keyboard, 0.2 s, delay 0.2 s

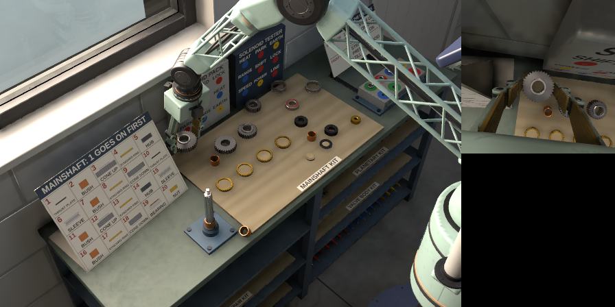R -182 1428 1384, -12 98 13, 73 0 69, 87. Camera 1531, -1 74 68, 100 2 0

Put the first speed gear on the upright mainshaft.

> d18 r30 s25 x9
